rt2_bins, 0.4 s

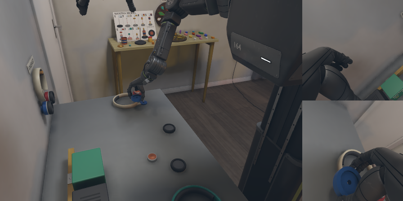R 361 -427 77, 0 0 -100, 75 -66 0, 47, tips 13 9 104, 20 68 105, 5 68 105, -8 35 48, -18 35 43. L 473 -30 528, 0 0 -100, -100 0 0, 81, tips 13 10 103, 18 -89 104, 3 -90 105, -11 -90 102, -24 -88 86. Base. Camera 495 452 587, -20 -84 -51, -97 23 0

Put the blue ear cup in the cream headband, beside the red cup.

0 104 93 128 128 128 98 152 128 128 128 128 128 128 128 128 128 128 128 128 128 128 128 128 128 128 128 128 128 0 128 128 128 128 128 128 128 128 128 128 128 128 128 128 128 128 128 128
